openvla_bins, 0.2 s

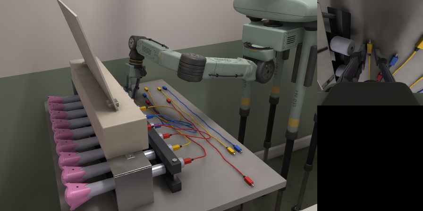R -129 -53 1404, -15 94 32, 80 -7 59, 23. Base. Camera 600, -4 -89 -45

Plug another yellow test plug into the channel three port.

128 128 128 128 128 128 0 128 128 128
